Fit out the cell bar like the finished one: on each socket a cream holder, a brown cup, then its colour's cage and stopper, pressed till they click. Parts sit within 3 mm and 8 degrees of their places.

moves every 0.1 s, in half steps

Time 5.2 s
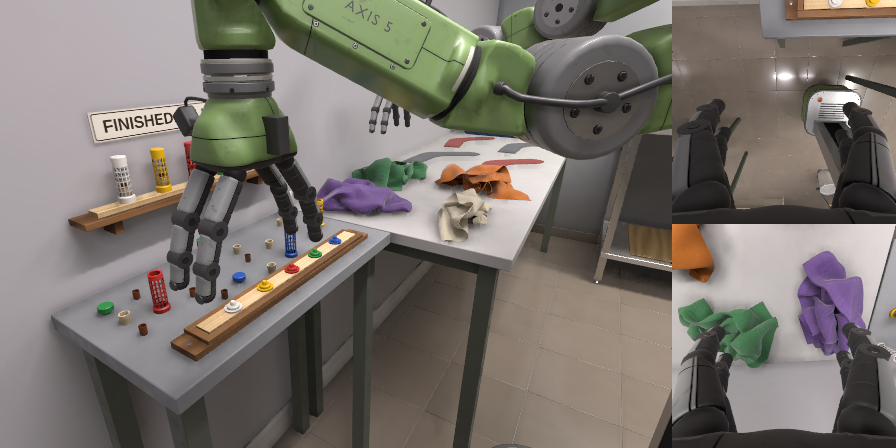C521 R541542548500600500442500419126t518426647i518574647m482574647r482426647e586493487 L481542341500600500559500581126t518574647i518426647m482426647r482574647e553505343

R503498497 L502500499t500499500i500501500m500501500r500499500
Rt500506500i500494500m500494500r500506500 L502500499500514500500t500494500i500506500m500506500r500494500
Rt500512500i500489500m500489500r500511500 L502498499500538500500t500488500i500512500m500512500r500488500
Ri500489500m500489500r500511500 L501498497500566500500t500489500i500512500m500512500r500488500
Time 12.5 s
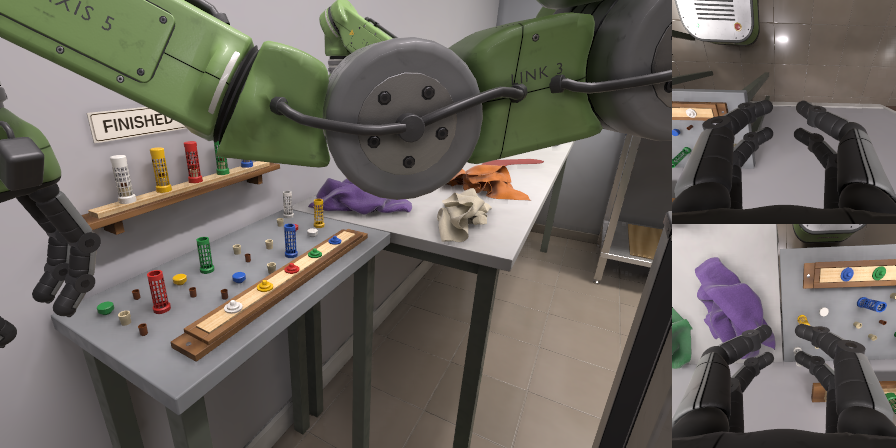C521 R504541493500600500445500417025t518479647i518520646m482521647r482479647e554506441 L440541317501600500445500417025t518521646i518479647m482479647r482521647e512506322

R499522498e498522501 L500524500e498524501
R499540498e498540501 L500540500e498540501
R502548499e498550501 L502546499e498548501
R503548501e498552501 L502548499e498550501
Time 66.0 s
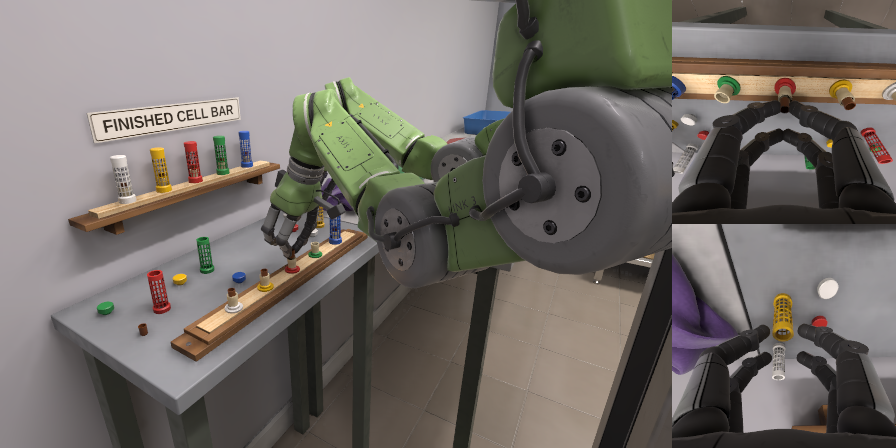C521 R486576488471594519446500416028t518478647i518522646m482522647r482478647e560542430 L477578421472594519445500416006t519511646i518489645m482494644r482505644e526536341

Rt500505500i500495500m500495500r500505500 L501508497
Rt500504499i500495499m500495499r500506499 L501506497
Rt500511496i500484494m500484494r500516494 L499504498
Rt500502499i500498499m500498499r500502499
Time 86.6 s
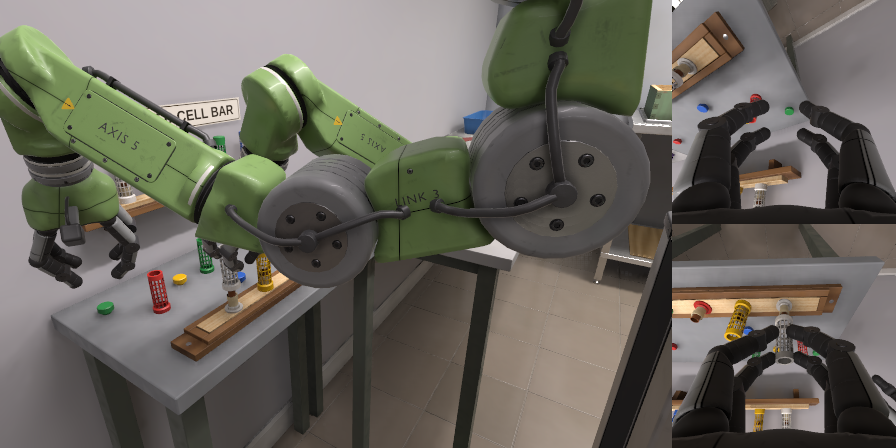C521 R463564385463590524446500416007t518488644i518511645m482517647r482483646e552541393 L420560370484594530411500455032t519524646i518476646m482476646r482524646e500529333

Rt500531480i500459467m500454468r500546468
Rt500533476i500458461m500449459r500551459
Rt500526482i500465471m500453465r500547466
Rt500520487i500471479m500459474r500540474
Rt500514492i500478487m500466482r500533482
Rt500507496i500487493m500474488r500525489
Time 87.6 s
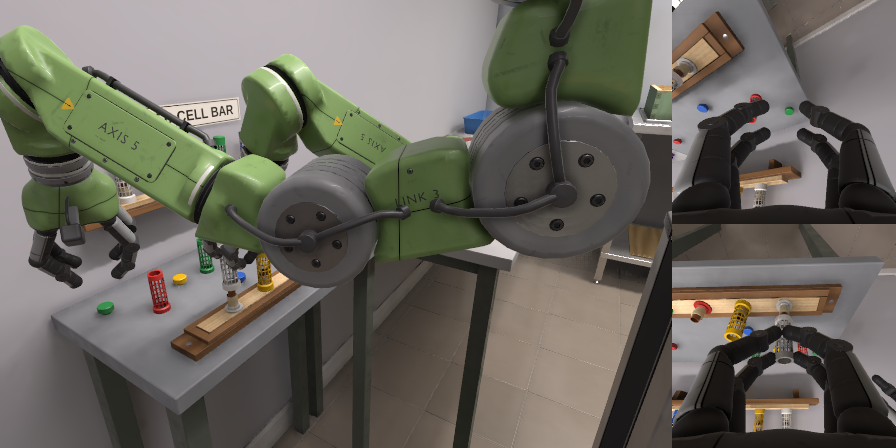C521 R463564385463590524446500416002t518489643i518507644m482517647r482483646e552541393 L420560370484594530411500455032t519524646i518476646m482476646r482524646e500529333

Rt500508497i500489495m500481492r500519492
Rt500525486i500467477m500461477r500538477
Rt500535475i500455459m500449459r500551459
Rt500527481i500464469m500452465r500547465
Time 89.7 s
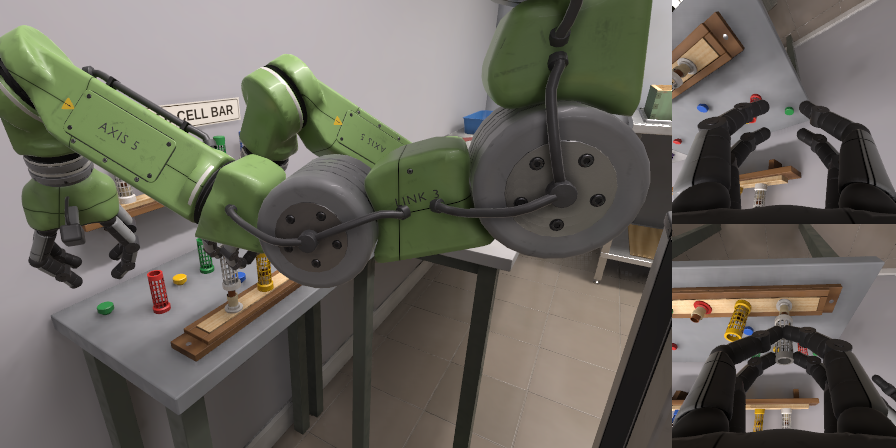C521 R463564385463590524446500416000t518492642i518505643m482517646r482484646e552541393 L420560370484594530411500455032t519524646i518476646m482476646r482524646e500529333

Rt500495502
Rt500505499i500494497m500485495r500514495
Rt500523488i500470480m500465480r500535481
Rt500534476i500456461m500450462r500549462
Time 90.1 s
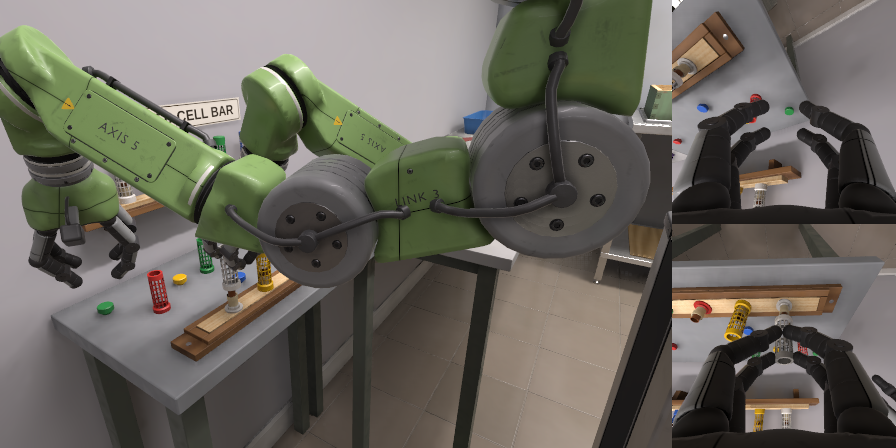C521 R463564385463590524446500416000t518493642i518504642m482516646r482484646e552541393 L420560370484594530411500455032t519524646i518476646m482476646r482524646e500529333

Rt500529479i500463467r500549463
Rt500522485i500470476m500458472r500542472
Rt500515490i500477484m500465480r500535480
Rt500509494i500485491m500473487r500527487
Rt500502498i500494497m500482493r500518493
Rt500496501i500504502m500492497r500508497
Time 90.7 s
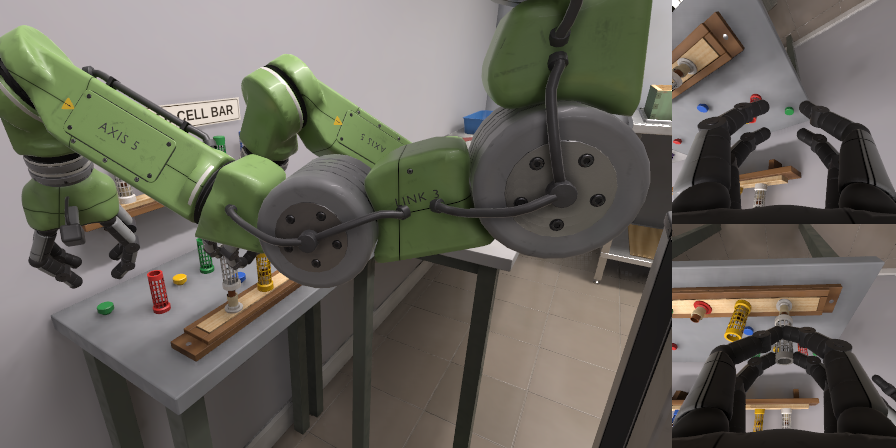C521 R463564385463590524446500416000t518493641i518504642m482516646r482484646e552541393 L420560370484594530411500455032t519524646i518476646m482476646r482524646e500529333

Rt500494503i500508504m500496499r500504499
hold
Rt500509496i500488494m500479491r500521491
Rt500526485i500466476m500460475r500540476
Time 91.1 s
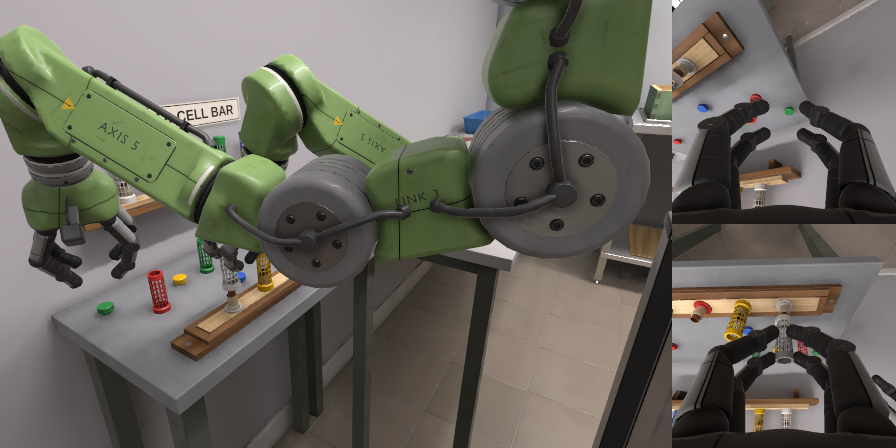C521 R463564385463590524446500416003t518489643i518509644m482517647r482483646e552541393 L420560370484594530411500455032t519524646i518476646m482476646r482524646e500529333

Rt500535475i500455459m500449459r500551459
Rt500527481i500463468m500452464r500548464
Rt500520486i500470477m500459473r500541473
Rt500514491i500477485m500466481r500534481
Rt500507496i500485492m500474488r500526488
Rt500501498i500494497m500483493r500517493
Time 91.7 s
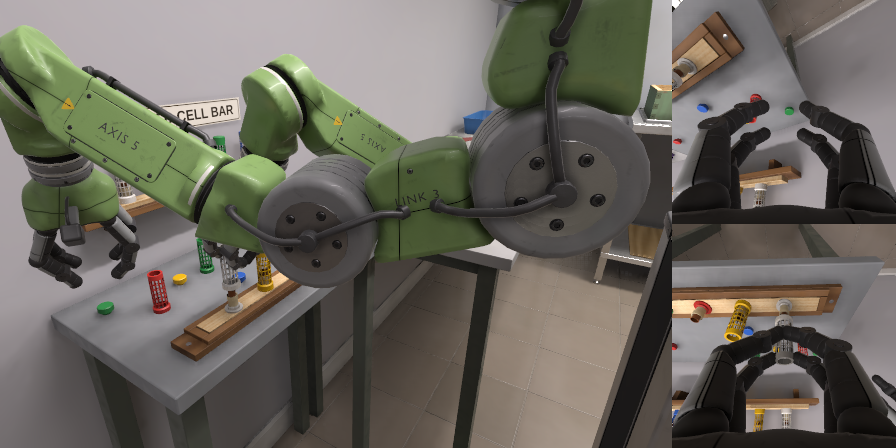C521 R463564385463590524446500416000t518494641i518504642m482516646r482484646e552541393 L420560370484594530411500455032t519524646i518476646m482476646r482524646e500529333

Rt500495502i500504503m500493498r500507498
Rt500493503i500508504m500496499r500504499
hold
Rt500509496i500488493m500479491r500521491
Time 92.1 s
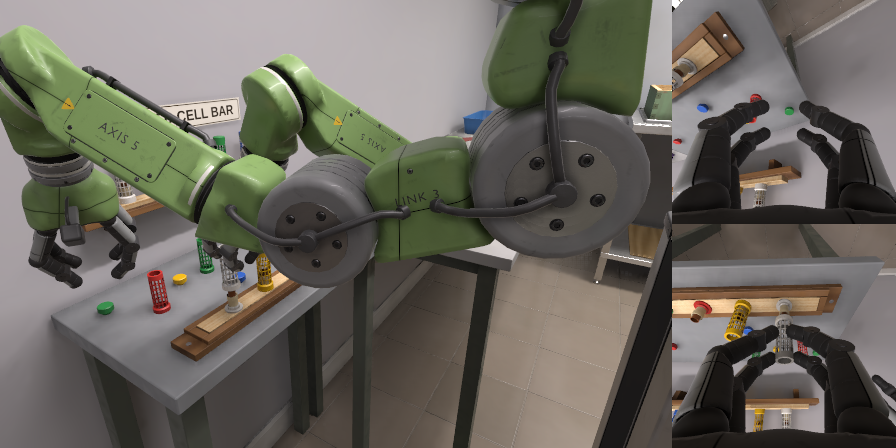C521 R463564385463590524446500416007t518487644i518511645m482517647r482483647e552541393 L420560370484594530411500455032t519524646i518476646m482476646r482524646e500529333

Rt500526484i500465474m500460475r500540475
Rt500535475i500455459m500449459r500551459
Rt500527481i500464470m500452465r500547465
Rt500520487i500471479m500459474r500541474
Rt500514492i500479487m500467482r500533482
Rt500508496i500487493m500475488r500525488
Rt500501499i500496499m500484494r500516494
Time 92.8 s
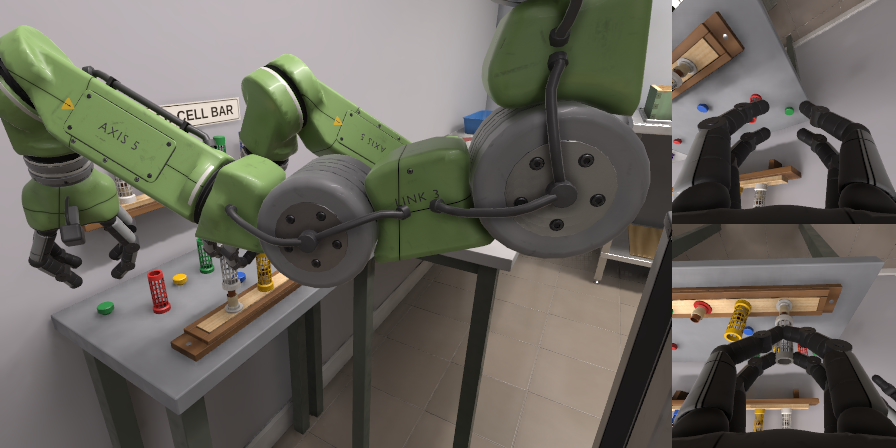C521 R463564385463590524446500416000t518494641i518504642m482516646r482484646e552541393 L420560370484594530411500455032t519524646i518476646m482476646r482524646e500529333

Rt500494502i500505503m500494498r500506498
Rt500493502i500507504m500496499r500504499
Rt500495502
Rt500512494i500484490m500475488r500525488
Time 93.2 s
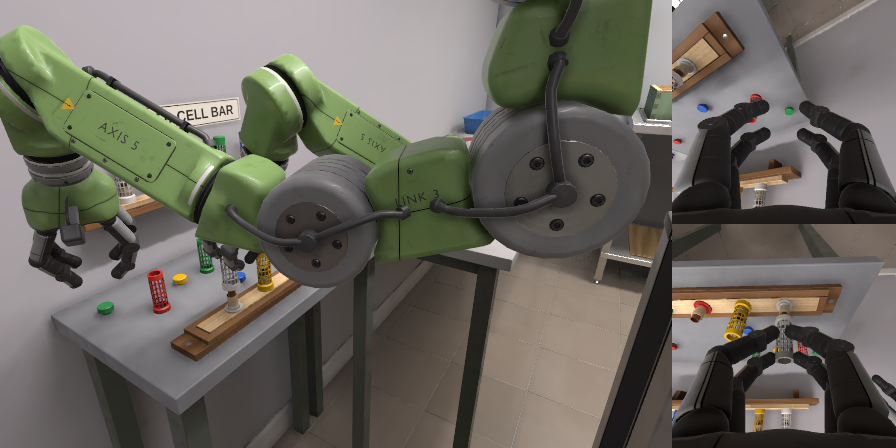C521 R463564385463590524446500416006t518487643i518510645m482517646r482483646e552541393 L420560370484594530411500455032t519524646i518476646m482476646r482524646e500529333

Rt500529483i500463471m500457472r500543472
Rt500534476i500456459m500449459r500551459
Rt500527481i500464469m500452464r500548464
Rt500521486i500470477m500458473r500542473
Rt500515491i500477485m500465481r500535481
Rt500508495i500485491m500473487r500527487
Rt500502499i500494498m500482493r500518493
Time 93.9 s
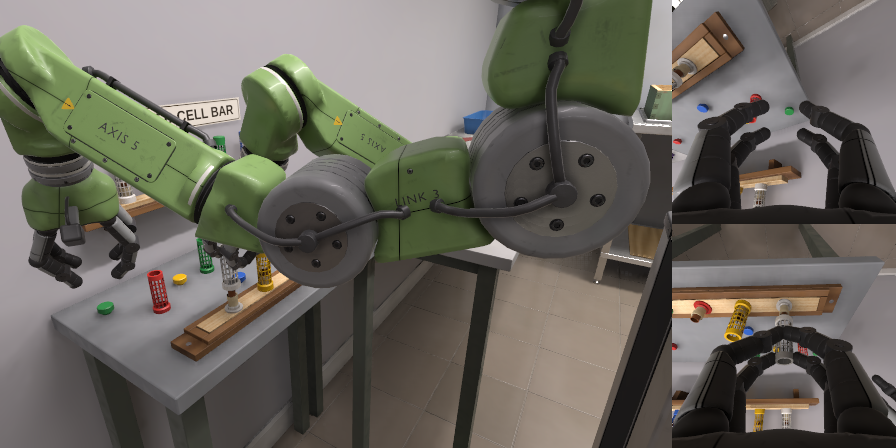C521 R463564385463590524446500416000t518494641i518504642m482516646r482484646e552541393 L420560370484594530411500455032t519524646i518476646m482476646r482524646e500529333

Rt500495502i500503503m500492498r500508498
Rt500493503i500507504m500496499r500504499
hold
Rt500509496i500488493m500479491r500521491
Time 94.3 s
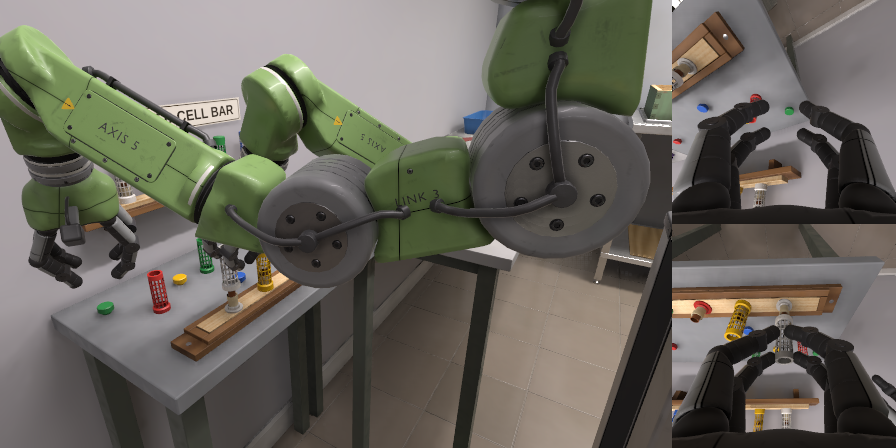C521 R463564385463590524446500416005t518488644i518509645m482517647r482483647e552541393 L420560370484594530411500455032t519524646i518476646m482476646r482524646e500529333

Rt500526485i500466475m500460475r500540475
Rt500535475i500456459m500449459r500551459
Rt500526482i500465471m500453466r500547466
Rt500520487i500472479m500460475r500540475
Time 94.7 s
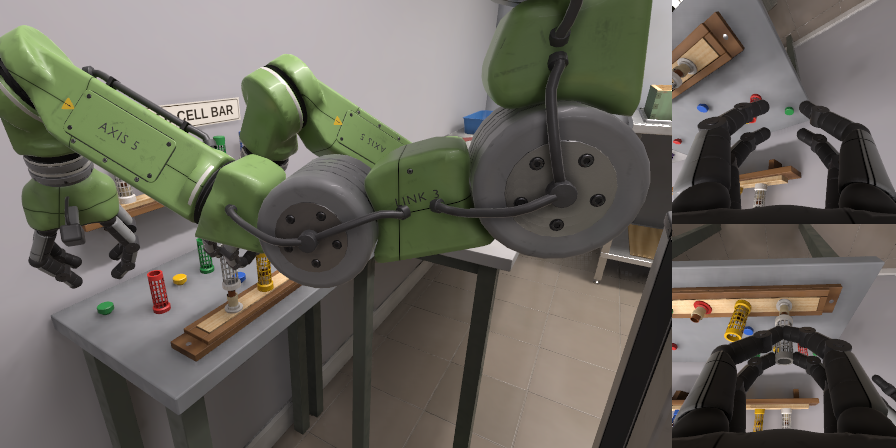C521 R463564385463590524446500416000t518495641i518504641m482515645r482484646e552541393 L420560370484594530411500455032t519524646i518476646m482476646r482524646e500529333

Rt500513492i500479487m500468483r500533483
Rt500507496i500487493m500476489r500525489
Rt500500499i500497499m500485494r500515494
Rt500494503i500507504m500495499r500506499
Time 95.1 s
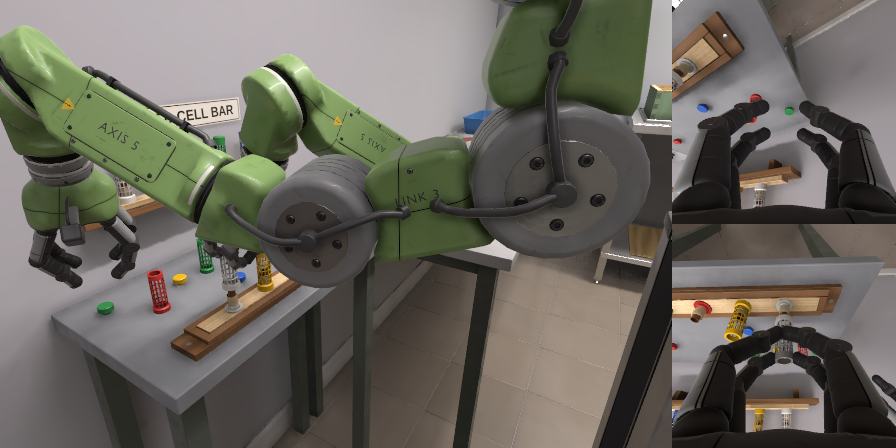C521 R463564385463590524446500416000t518492642i518504642m482516646r482483646e552541393 L420560370484594530411500455032t519524646i518476646m482476646r482524646e500529333

Rt500494503i500508504m500496499r500504499
Rt500495502
Rt500510495i500486493m500479491r500521490
Rt500526485i500465475m500460476r500541475
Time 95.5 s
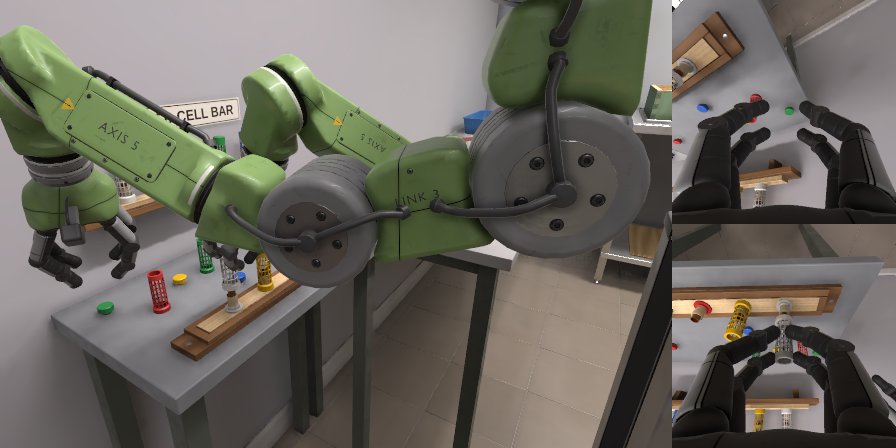C521 R463564385463590524446500416000t518492642i518505643m482516646r482484646e552541393 L420560370484594530411500455032t519524646i518476646m482476646r482524646e500529333

Rt500535475i500455459m500449459r500551459
Rt500526482i500464470m500453466r500547466
Rt500519487i500471478m500460474r500540474
Rt500513492i500479486m500467482r500533482
Rt500507496i500487493m500475489r500524489
Rt500500499i500496498m500485494r500515494
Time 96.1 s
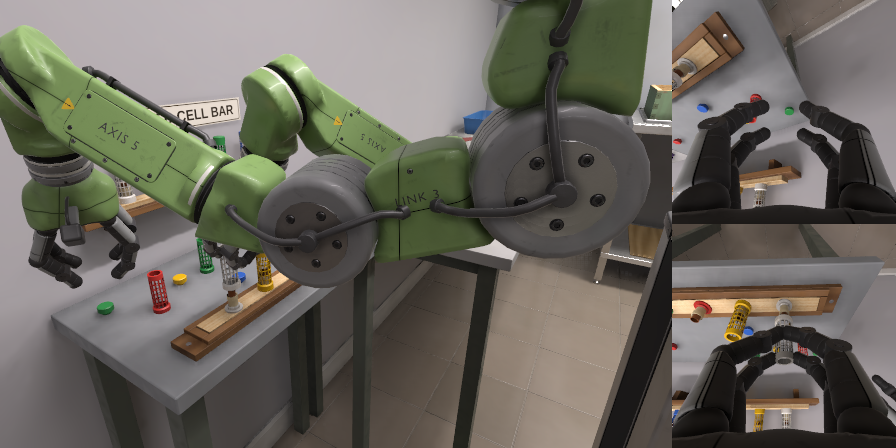C521 R463564385463590524446500416000t518494641i518504642m482516646r482484646e552541393 L420560370484594530411500455032t519524646i518476646m482476646r482524646e500529333

Rt500493502i500506503m500495498r500505498
Rt500493503i500507504m500496499r500504499
hold
Rt500510496i500487493m500479491r500521491
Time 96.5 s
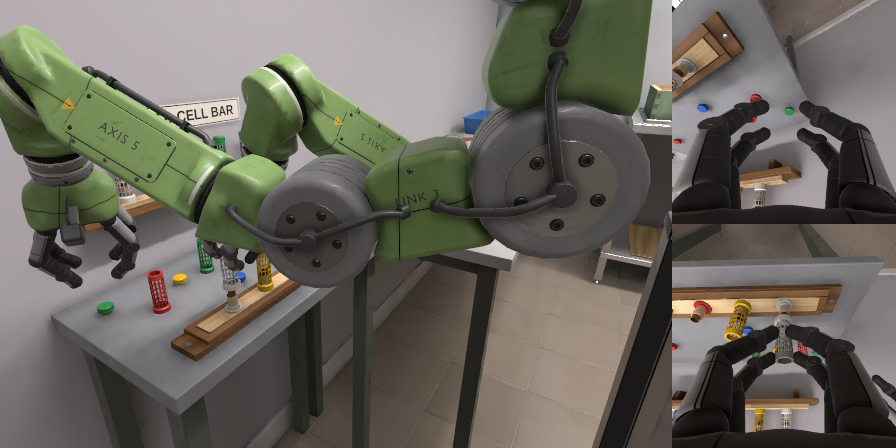C521 R463564385463590524446500416007t518487644i518510646m482517647r482483646e552541393 L420560370484594530411500455032t519524646i518476646m482476646r482524646e500529333

Rt500527485i500465475m500460475r500540476
Rt500535475i500455458m500449458r500551459
Rt500527481i500464469m500452465r500547465
Rt500520487i500471478m500459474r500541474
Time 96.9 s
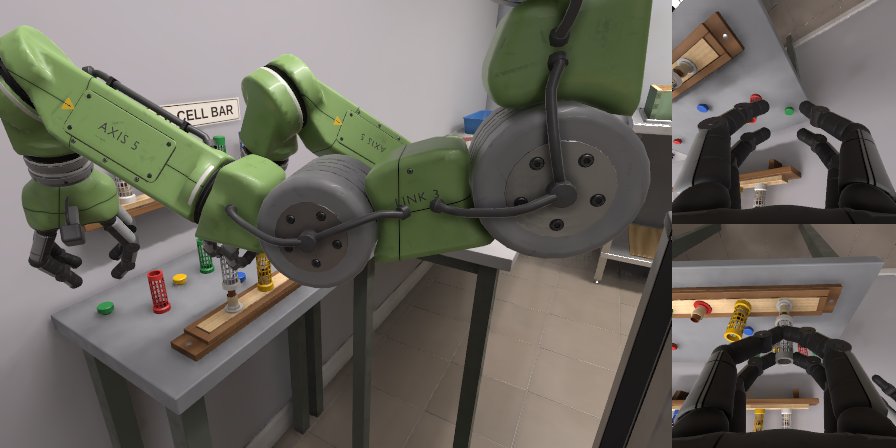C521 R463564385463590524446500416000t518495641i518504642m482515645r482484646e552541393 L420560370484594530411500455032t519524646i518476646m482476646r482524646e500529333

Rt500514492i500478486m500467482r500533482
Rt500507495i500486492m500475488r500525488
Rt500501499i500495498m500484494r500516494
Rt500494502i500505503m500494498r500506498
Rt500494503i500508504m500496499r500504499
R503504501499500503500t500495502i500507503
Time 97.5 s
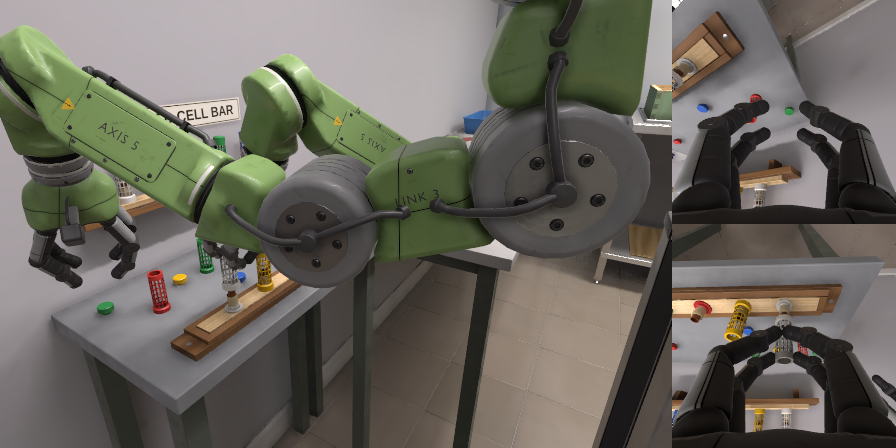C521 R463564385463590524446500416002t518490643i518507644m482517646r482483646e552541393 L420560370484594530411500455032t519524646i518476646m482476646r482524646e500529333

R502514499497500503500t500511495i500485492m500477490r500523490
R503520501t500527484i500464473m500458474r500542474
R503520501t500534475i500456459m500449459r500551459
R503520501t500526483i500465471m500454467r500546467
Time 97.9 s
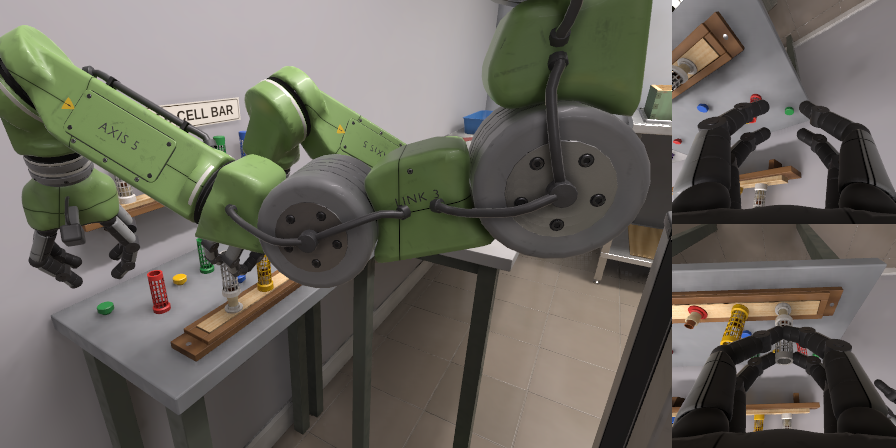C521 R463567385462590523446499416000t518495641i518504642m482515646r482484646e554542394 L420560370484594530411500455032t519524646i518476646m482476646r482524646e500529333

R504522499t500521486i500470477m500458473r500542472
R504520499t500510492i500481486m500468481r500533481
R503518501t500496500i500500499m500484493r500517493
R503512501t500478504i500523505m500504500r500496500
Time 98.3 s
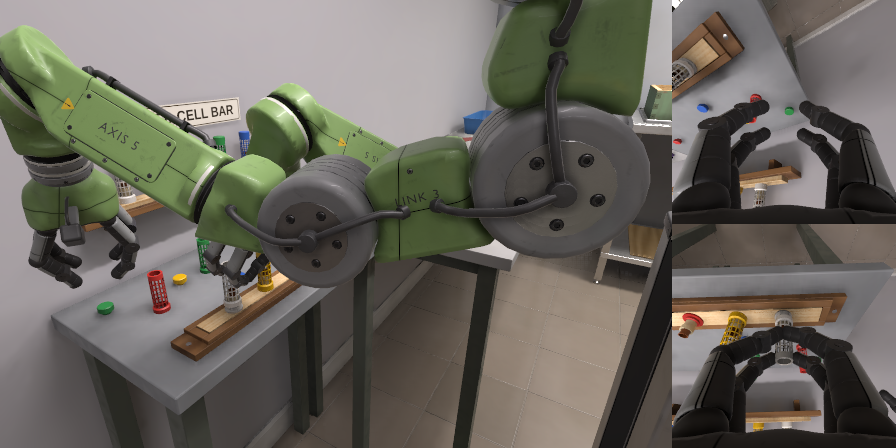C521 R463572385462590523446499416000t518493641i518504641m482516646r482484646e555544394 L420560370484594530411500455032t519524646i518476646m482476646r482524646e500529333

Rt500477505i500526507m500507501r500493501
R502500499502500499500t500482504i500522506m500507501r500492501
R502498499t500495502i500509502m500506501
R504496499502500499500t500501501i500501500m500502500r500498500
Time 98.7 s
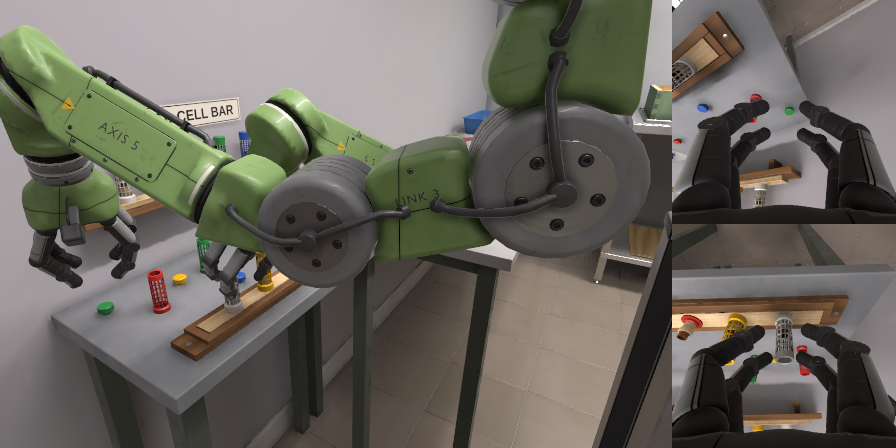C521 R463573385463590523446499416040t518471646i518528648m482523647r482477647e555544394 L420560370484594530411500455032t519524646i518476646m482476646r482524646e500529333

R504496499t500503501i500498500
R504488499i500497499m500499500r500501500
R503478501t500499500m500498500r500503500
R503478501t500503500i500494499m500495500r500505500
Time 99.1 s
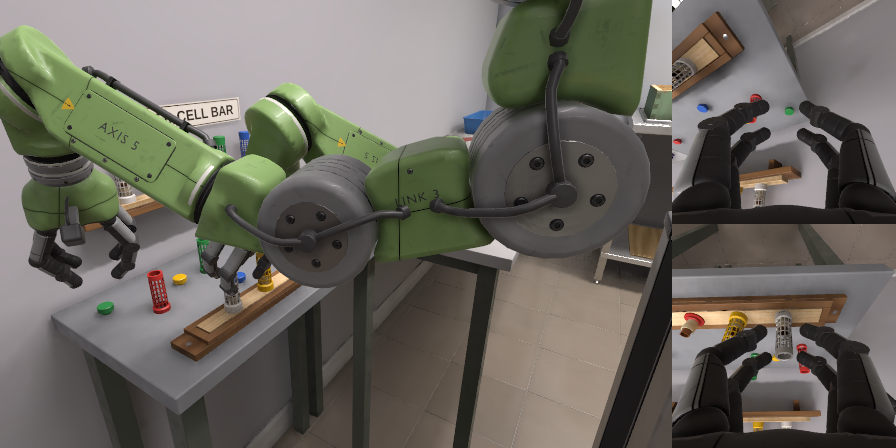C521 R463571384463590524446500416035t518474646i518525647m482523647r482477647e554543394 L420560370484594530411500455032t519524646i518476646m482476646r482524646e500529333

R503484501m500495500r500506500
Rm500495500r500505500
Rt500504500i500496500m500495500r500505500
Rt500504500i500496500m500495500r500506500
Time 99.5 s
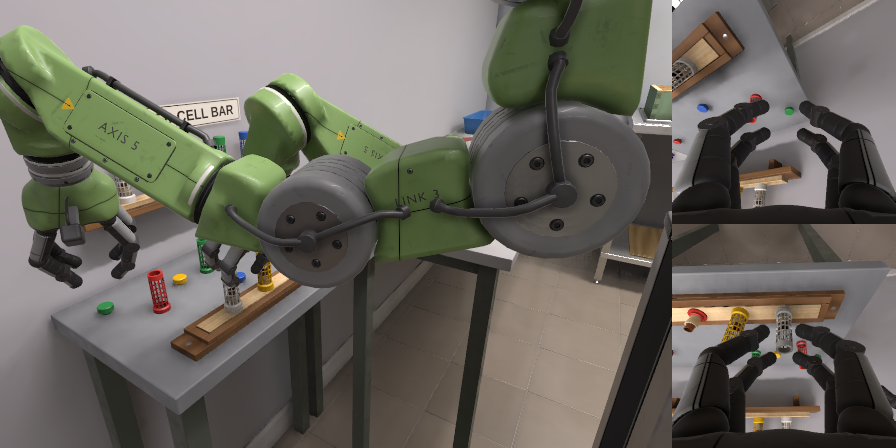C521 R463569385463590524446500416027t518477646i518520647m482517647r482483647e554543394 L420560370484594530411500455032t519524646i518476646m482476646r482524646e500529333

Rt500504500i500496500m500495500r500506500
Rt500505500i500495500m500495500r500506500
Rt500505500i500495500m500495500r500506500
Rt500505500i500495500m500495500r500506500
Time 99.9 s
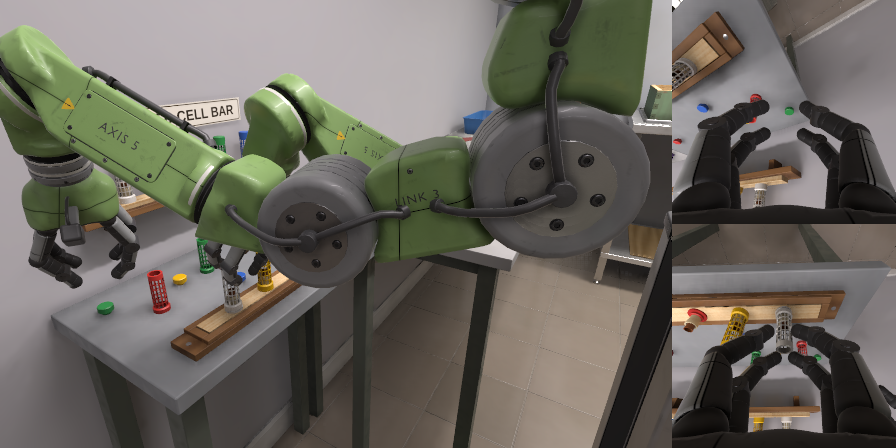C521 R463569385463590524446500416016t518483646i518515647m482512647r482490647e554543394 L420560370484594530411500455032t519524646i518476646m482476646r482524646e500529333

Rt500505500i500495500m500495500r500506500
Rt500505500i500495500m500495500
Rt500505500i500495500m500495500
Rt500505500i500495500
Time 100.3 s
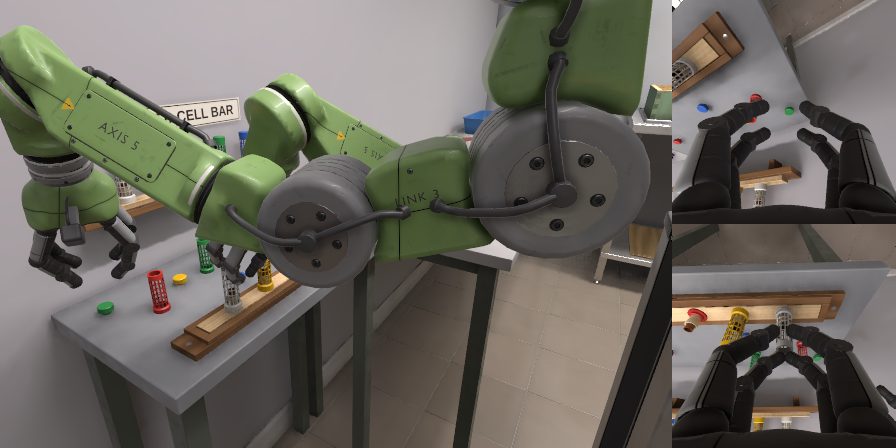C521 R463569385463590524446500416004t518489646i518510647m482508647r482494648e554543394 L420560370484594530411500455032t519524646i518476646m482476646r482524646e500529333

Rt500505500i500495500r500502499
R500500500t500505500i500496500
Rt500503498i500494497m500492496r500508496
R502502499t500515492i500477487m500475486r500525486
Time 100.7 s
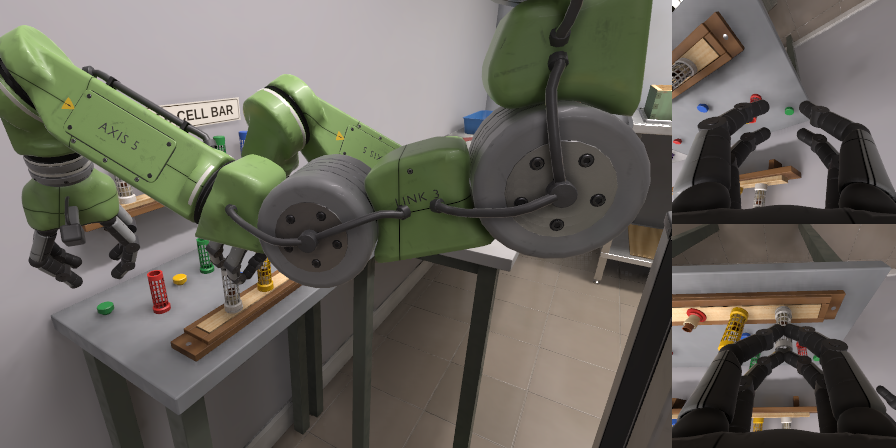C521 R463569385463590524446500416000t518493647i518507647m482506648r482494648e553543393 L420560370484594530411500455032t519524646i518476646m482476646r482524646e500529333

R503508501t500512494i500480490m500479489r500521489
R503514501t500505498i500492496m500490495r500510495
R503518501t500502499i500496498m500494497r500506497
R504526501t500502499m500495497r500505497
